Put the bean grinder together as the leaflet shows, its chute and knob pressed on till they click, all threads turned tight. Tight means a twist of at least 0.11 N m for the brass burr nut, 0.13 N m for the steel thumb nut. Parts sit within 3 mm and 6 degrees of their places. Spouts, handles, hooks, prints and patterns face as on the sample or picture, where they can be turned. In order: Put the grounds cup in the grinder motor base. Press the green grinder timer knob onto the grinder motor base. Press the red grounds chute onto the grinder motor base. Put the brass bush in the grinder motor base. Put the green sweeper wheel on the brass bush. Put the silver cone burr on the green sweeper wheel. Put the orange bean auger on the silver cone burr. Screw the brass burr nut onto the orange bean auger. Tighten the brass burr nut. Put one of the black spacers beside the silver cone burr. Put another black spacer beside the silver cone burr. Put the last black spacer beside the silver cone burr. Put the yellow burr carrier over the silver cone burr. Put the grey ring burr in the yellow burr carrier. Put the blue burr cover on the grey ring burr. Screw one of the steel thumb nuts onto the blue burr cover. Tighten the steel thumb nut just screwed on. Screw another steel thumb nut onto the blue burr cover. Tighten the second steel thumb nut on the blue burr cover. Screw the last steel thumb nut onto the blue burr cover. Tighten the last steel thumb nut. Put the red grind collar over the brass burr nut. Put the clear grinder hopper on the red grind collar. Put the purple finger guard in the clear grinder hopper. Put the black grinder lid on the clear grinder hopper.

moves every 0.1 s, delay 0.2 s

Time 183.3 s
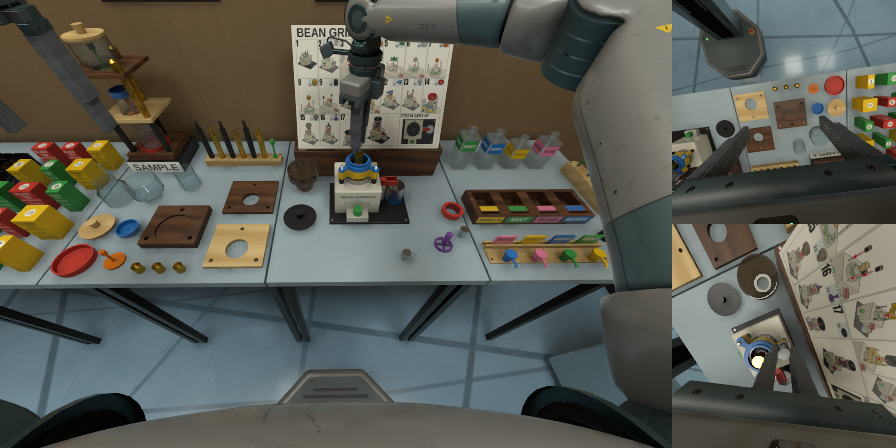C552 R514597392500600500560500580021e579521337 L396551336500600500400500499128e346517276

R500500498499580500500
R500500498499580500500
R500500498499580500500
R500500498499579500500
R500500498499579500500e487485496
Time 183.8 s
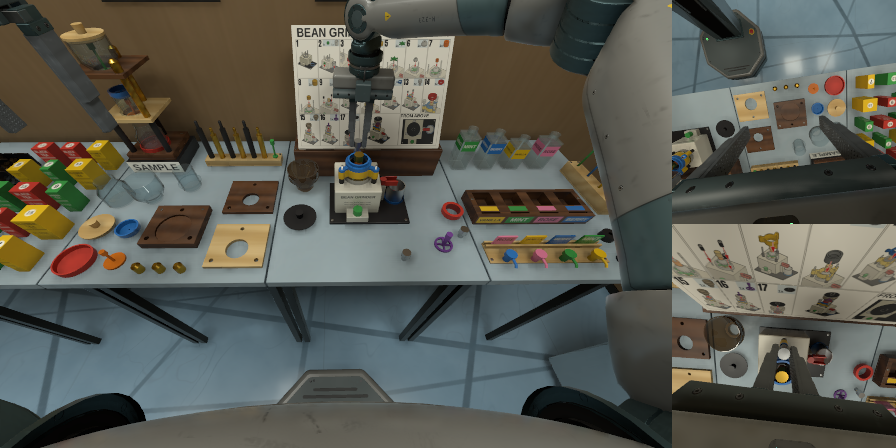C552 R514597392500600500598500482021e577516335 L396551336500600500400500499128e346517276

R500500498499579500500
R500500498499580500500
R500500498499580500500
R500500498499579499500
R500500499499568499500
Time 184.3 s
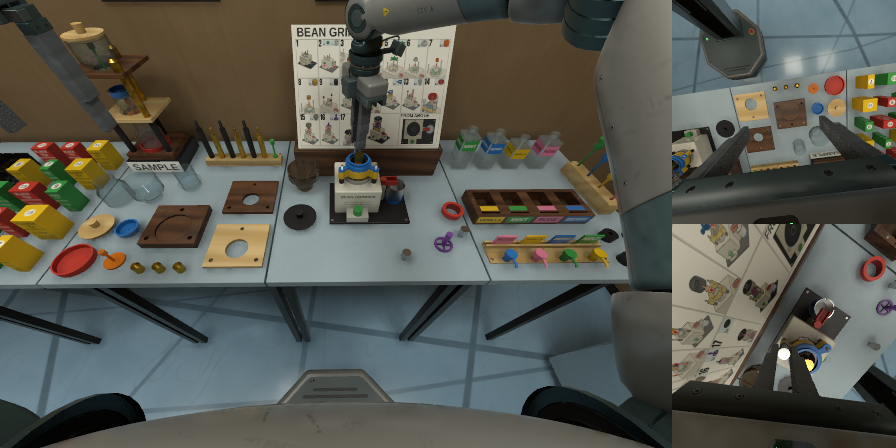C552 R514597392499600500529500404021e573509333 L396551336500600500400500499128e346517276

R500500499499554500500
R500499499500535500500
R500499499500519500500
hold
hold
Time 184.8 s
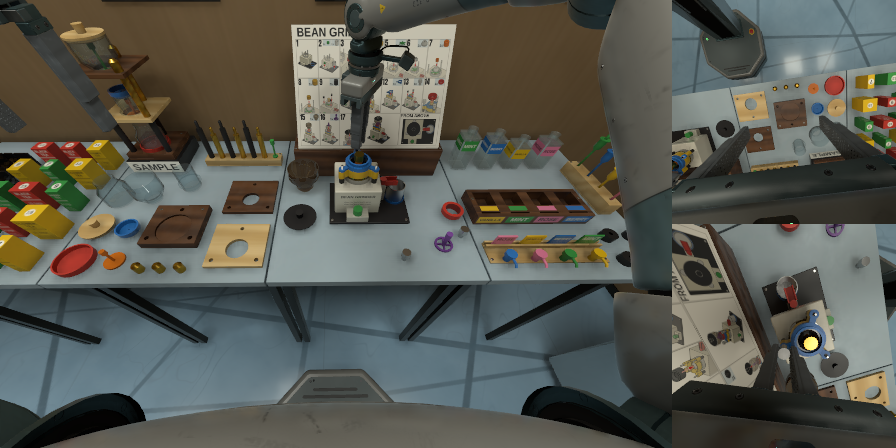C552 R514597392500600500451500413021e569504331 L396551336500600500400500499128e346517276

hold
hold
R500499499500500500510
R500499499500500500507
hold
hold
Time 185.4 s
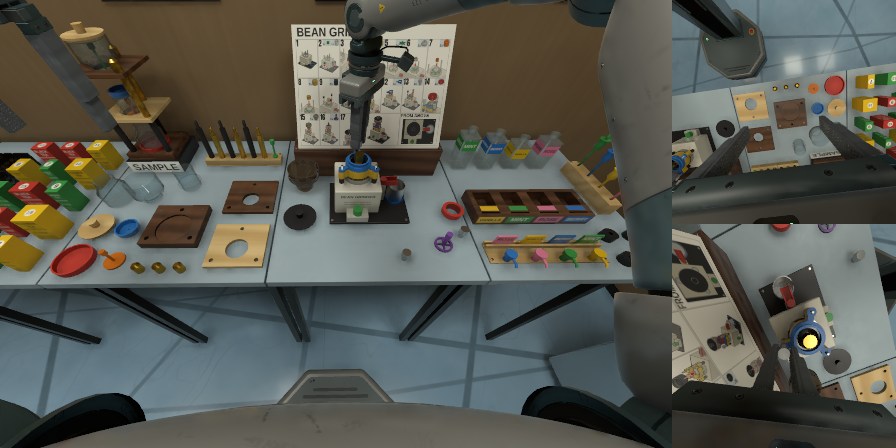C552 R514597392500600500448500415031e568503331 L396551336500600500400500499128e346516276

R502499498500492500500
R502499498500475501500
R501500498500456501500
R501500499500440501500
R501500499501430500500
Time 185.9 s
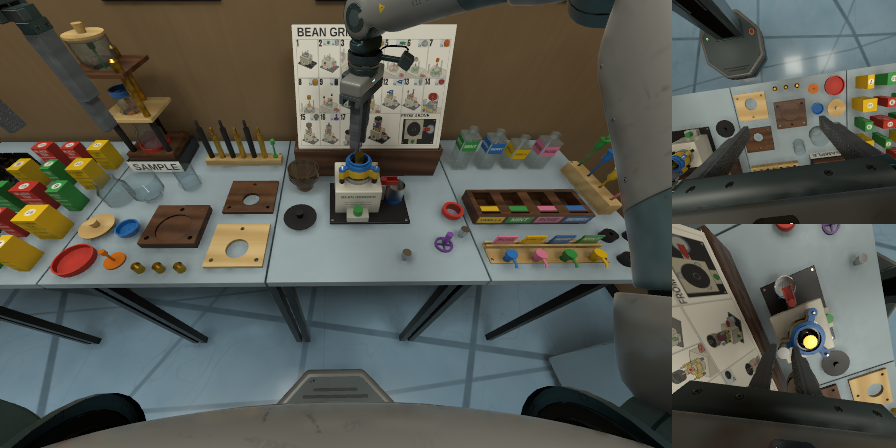C552 R514597392500600500455500411028e569504331 L396551336500600500400500499128e346516276

R501499500501426500500
R501499499501424500500
R501499499500424500500e507517505
R502499499500423500500
R501499498500423500500
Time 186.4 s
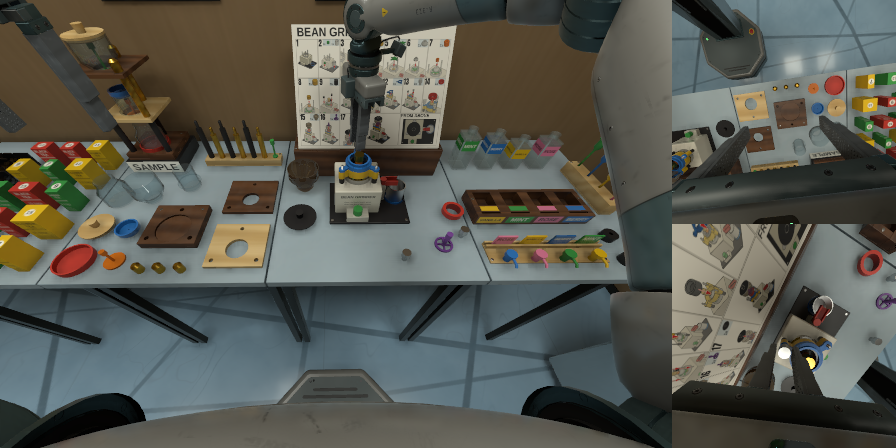C552 R514597392500600500553500415028e575511334 L396551336500600500400500499128e346516276

R501499499500423501500
R501499499500424501500
R502499499500424501500
R502499499501424501500e504514504
R501500499501423500500
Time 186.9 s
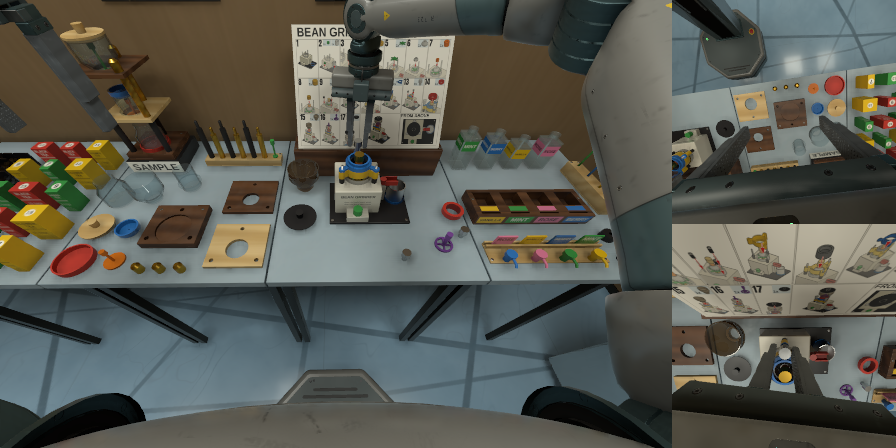C552 R514597392500600499600500495028e577517335 L396551336500600500400500499128e346517276

R501499499501423500500
R501499498500428500500
R501499499500440500500
R501499499500456501482
R501499499500474500500
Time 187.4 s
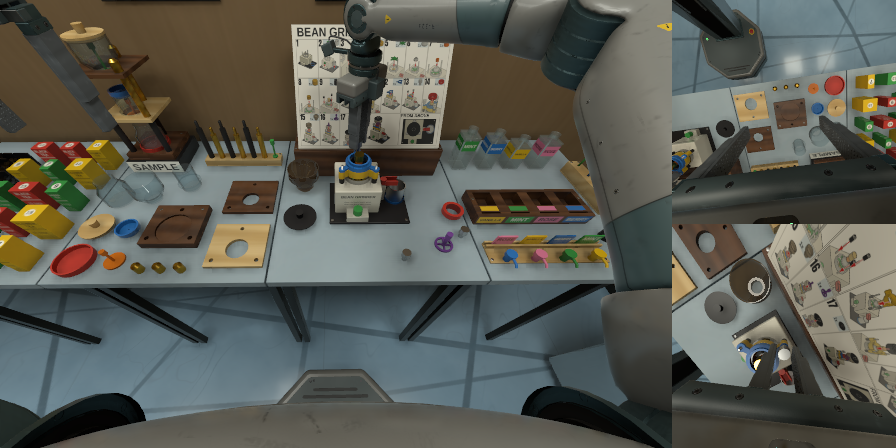C552 R514597392500600500553500585028e579522337 L396551336500600500400500499128e346517276

hold
hold
R501499498500506500500
R501499498500523500500
R501499498500542500500e495493499
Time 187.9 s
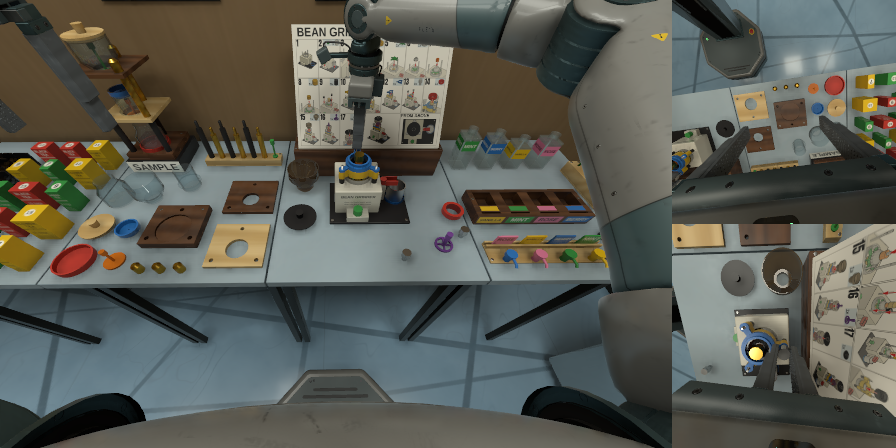C552 R514597392500600500517500599021e580524337 L396551336500600500400500499128e346516276

R501500498500557500500
R501500498500566500500
R501499498500570500500
R501499498500572500500
R501499498500572500500e492488498
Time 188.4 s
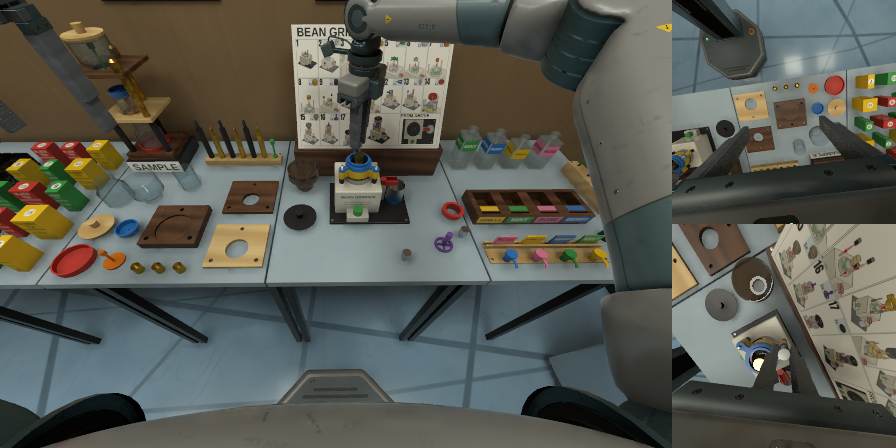C552 R514597392500600500566500575021e579521336 L396551336500600500400500499128e346516275

R501499498499573500500
R500499498499573500500
R500499498499573500500
R500499498499572500500
R500499498499572500500e488487497
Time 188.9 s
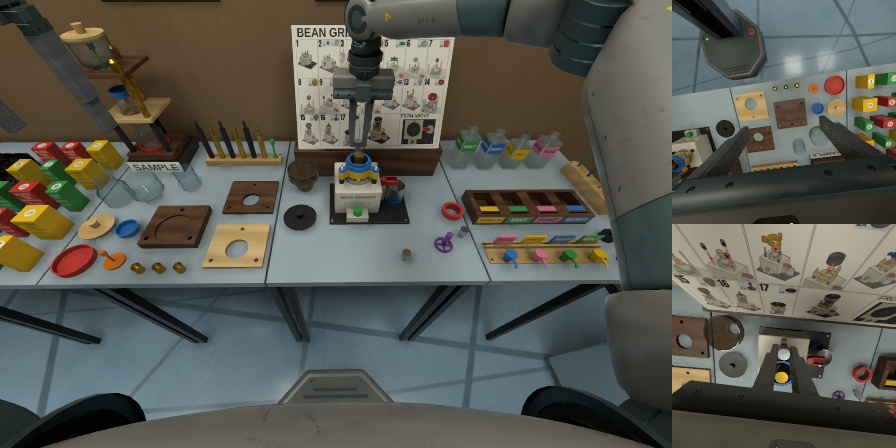C552 R514597392500600500599500485021e577516335 L396551336500600500400500499128e346517276

R500499498500572500500
R500499498500573500500
R499499498500573500500
R501499499500569500500
R501499499500558500500
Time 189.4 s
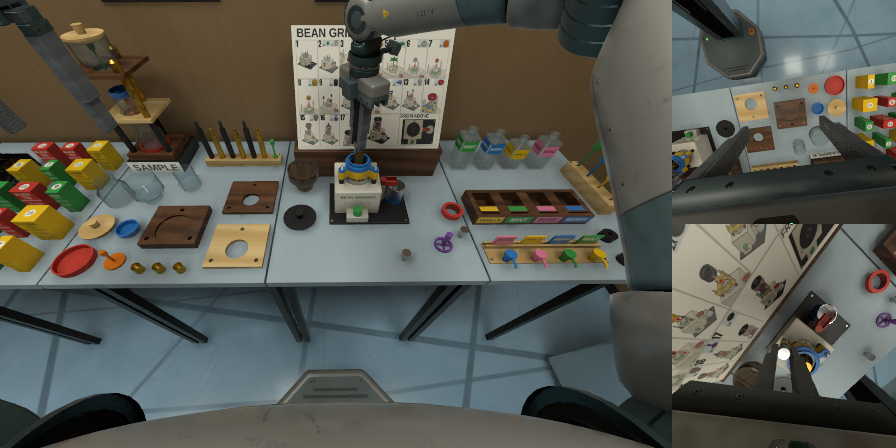C552 R514597392500600500541500409021e574510334 L396552336500600500400500499128e346517276

R502499499500543500500
R501499498500525500500
hold
hold
hold
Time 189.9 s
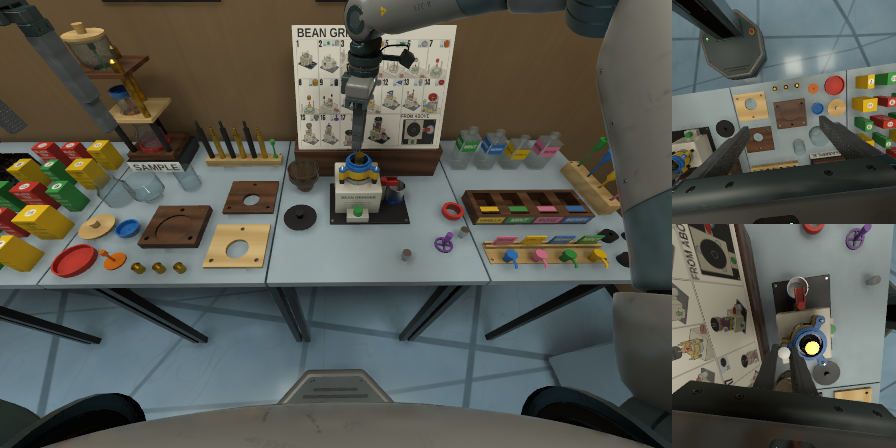C552 R514597392500600500470500405021e571505332 L396552336500600500400500499128e346517276

hold
R502499498499508500500
R502499498499514500500
R502499498499517500500
R501499498500516500500
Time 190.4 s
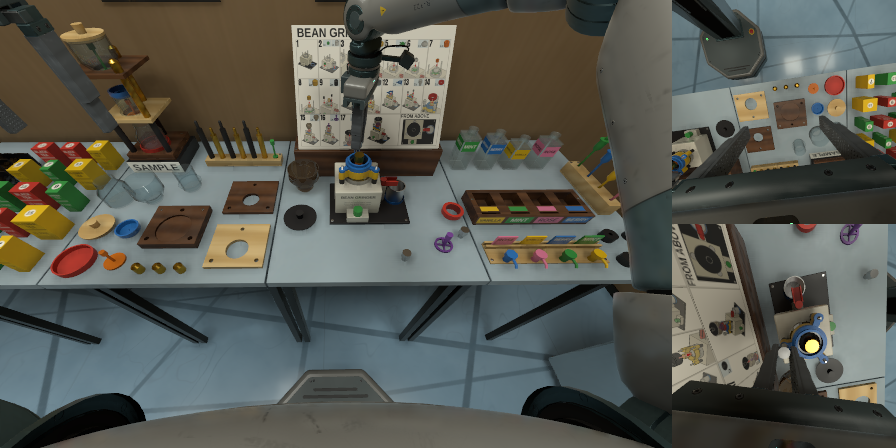C552 R514597392500600500464500407021e570505332 L396552336500600500400500499128e346517275

hold
R501499498500506500500
hold
hold
hold
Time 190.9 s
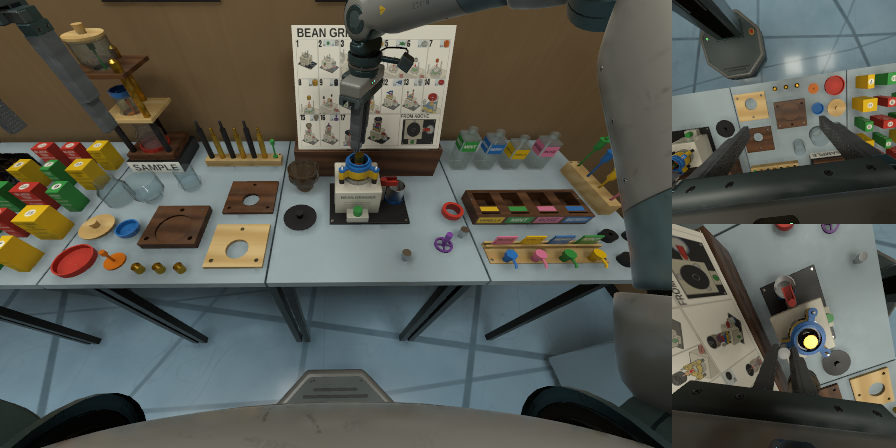C552 R514597392500600500449500414020e569504331 L396552336500600500400500499128e346517275

R501499498500501500510
R501499498500501500508
hold
hold
R501498499
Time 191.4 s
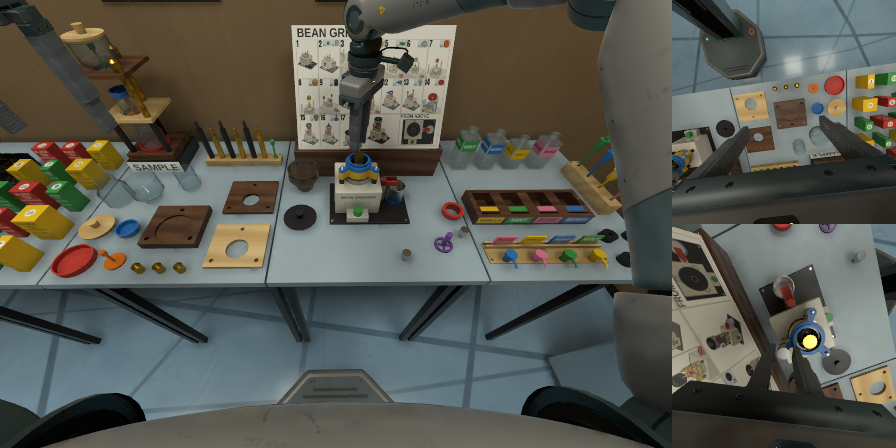C552 R514597392500600500448500414028e569504331 L396552336500600500400500499128e346517276

R501492499
R503484497500499500500
R510476493500496500500
R520473486500490500500
R533482479500476501500
R543496472500461501500e550495486
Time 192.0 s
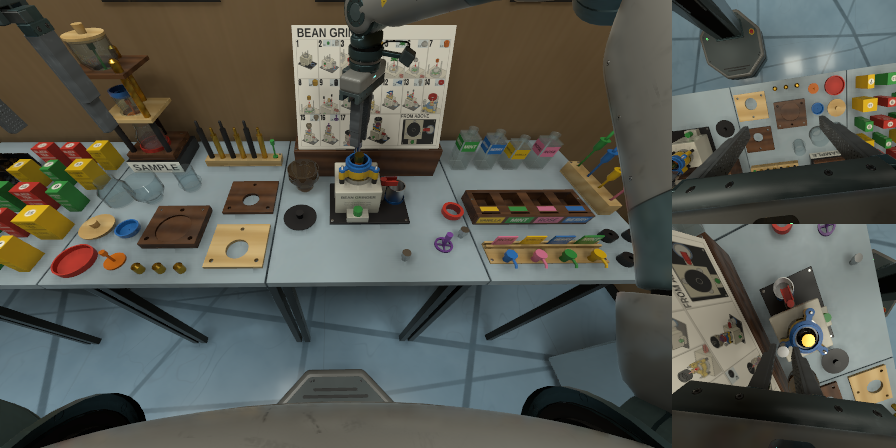C552 R515593391500600500450500413028e572501329 L396552336500600500400500499128e346517275

R550510467500447501500
R553518464500439500509
R553521464500436500500
R551522465500434500500
R549521467500433500500
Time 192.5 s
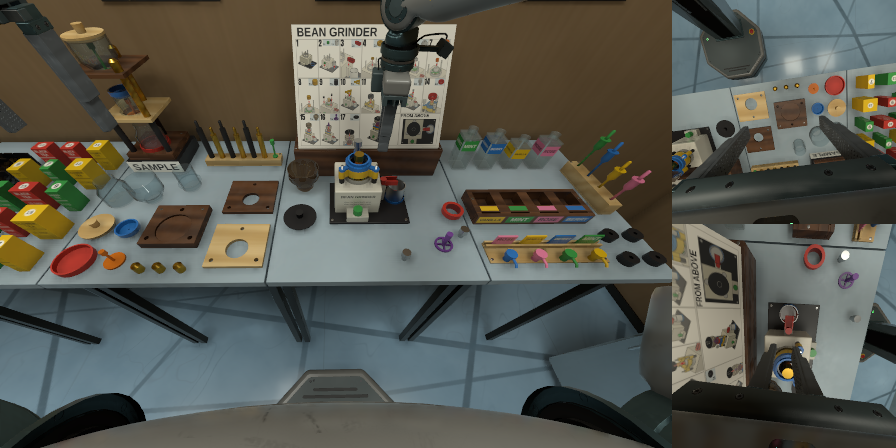C552 R530592381499600500500500400028e590499324 L396551336500600500400500499128e346516276

R548521467500433500500e554525483
R548520468500433500500e551524480
R548521467500433500500e550524477
R549522467500433500500e550526474
R550522466500433500500e550528471
